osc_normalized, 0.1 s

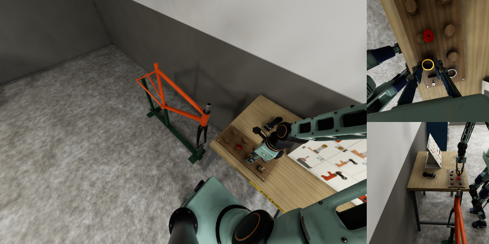R 355 73 41, -1 0 -100, 100 -1 -1, 34. Base. Camera -33 185 683, 36 39 -85, 73 -68 0

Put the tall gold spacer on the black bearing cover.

[0.000, 0.000, 0.020, 0.000, 0.000, 0.000, 0.64, 0.000, 0.000, 0.000]
